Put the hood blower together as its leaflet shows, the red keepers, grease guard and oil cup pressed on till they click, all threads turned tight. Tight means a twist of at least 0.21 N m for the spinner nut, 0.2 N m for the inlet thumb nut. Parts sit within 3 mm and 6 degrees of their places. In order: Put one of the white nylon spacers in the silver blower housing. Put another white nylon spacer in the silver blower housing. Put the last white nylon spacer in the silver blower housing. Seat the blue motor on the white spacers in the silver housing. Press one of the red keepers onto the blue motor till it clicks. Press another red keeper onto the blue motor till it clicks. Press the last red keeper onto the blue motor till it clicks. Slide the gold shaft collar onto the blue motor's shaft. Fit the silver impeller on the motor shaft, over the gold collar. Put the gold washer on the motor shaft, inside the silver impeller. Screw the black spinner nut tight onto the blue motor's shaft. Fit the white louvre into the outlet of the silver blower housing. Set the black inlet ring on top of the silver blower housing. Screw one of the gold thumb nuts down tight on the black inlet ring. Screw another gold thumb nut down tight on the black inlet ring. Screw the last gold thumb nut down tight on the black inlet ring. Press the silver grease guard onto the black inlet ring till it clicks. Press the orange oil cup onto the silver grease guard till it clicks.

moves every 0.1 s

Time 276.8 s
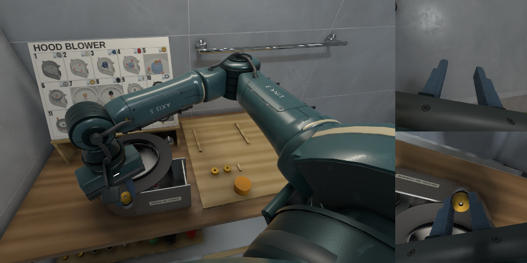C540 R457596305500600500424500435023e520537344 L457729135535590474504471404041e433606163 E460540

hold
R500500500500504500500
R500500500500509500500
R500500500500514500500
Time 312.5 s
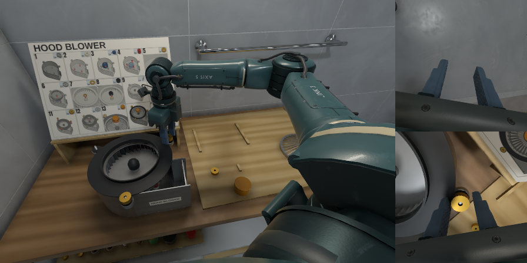C540 R475595357500600500535500594035e549538346 L457729135535590474504471404041e434606164 E460540

hold
hold
R500500500499512500479
R500500500499525500500
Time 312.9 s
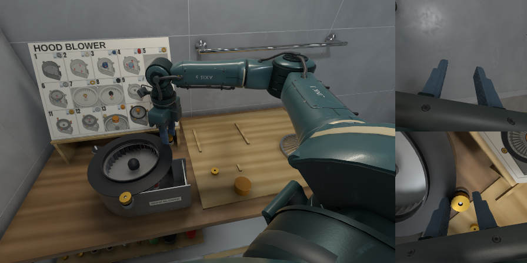C540 R475595357500600500538500593032e549538346 L457729135535590474504471404041e434606164 E460540

R500500500500537500500
R500500501500547500500e500497499
R500500501500552499500
R500500501500551499500
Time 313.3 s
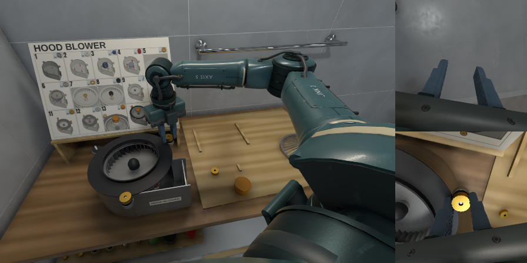C540 R475595357500600500581500559025e549537346 L457729135535590474504471404041e434606164 E460540

R500500501500539500500
R500500501500525500500
R501500501500519500500
R501500501500518500500
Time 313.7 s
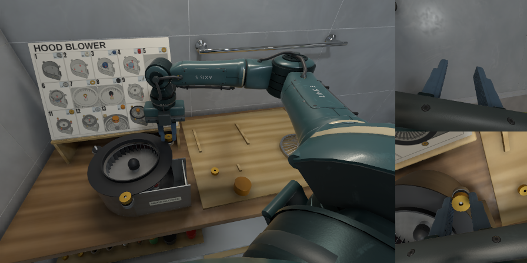C540 R475595357500600500600500507025e549538346 L457729135535590474504471404041e434606164 E460540

R501500501500517500500
R501500501500520500500
R501500501500532500500
R501500501499545500500e500497499
